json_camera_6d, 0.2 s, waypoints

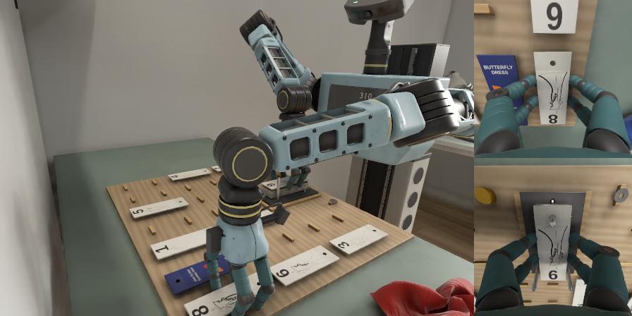R 138 60 800, -3 95 31, 55 28 -79, 44, tips 19 -30 131, 19 30 131, -19 30 131, -19 -31 131. L -1 207 441, -3 95 31, 54 28 -80, 45, tips 19 30 131, 19 -31 131, -19 -30 131, -19 30 131. Base. Camera 357, 3 -95 -31
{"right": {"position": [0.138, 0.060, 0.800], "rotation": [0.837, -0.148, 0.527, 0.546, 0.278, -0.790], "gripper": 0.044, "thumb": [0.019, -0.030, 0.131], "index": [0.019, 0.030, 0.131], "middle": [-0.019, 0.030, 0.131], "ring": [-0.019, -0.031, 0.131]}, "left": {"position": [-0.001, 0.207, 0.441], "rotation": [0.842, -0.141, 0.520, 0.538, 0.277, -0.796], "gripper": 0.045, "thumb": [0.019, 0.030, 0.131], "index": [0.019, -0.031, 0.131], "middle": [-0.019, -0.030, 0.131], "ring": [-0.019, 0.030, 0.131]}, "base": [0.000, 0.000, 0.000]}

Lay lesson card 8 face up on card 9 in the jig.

{"right": {"position": [0.138, 0.065, 0.801], "rotation": [0.837, -0.147, 0.527, 0.547, 0.277, -0.790], "gripper": 0.046, "thumb": [0.019, -0.032, 0.131], "index": [0.019, 0.032, 0.131], "middle": [-0.019, 0.032, 0.131], "ring": [-0.019, -0.033, 0.131]}, "left": {"position": [0.002, 0.188, 0.442], "rotation": [0.842, -0.141, 0.520, 0.538, 0.276, -0.796], "gripper": 0.029, "thumb": [0.019, 0.026, 0.130], "index": [0.019, -0.022, 0.129], "middle": [-0.019, -0.022, 0.129], "ring": [-0.019, 0.024, 0.130]}, "base": [0.000, 0.000, 0.000]}
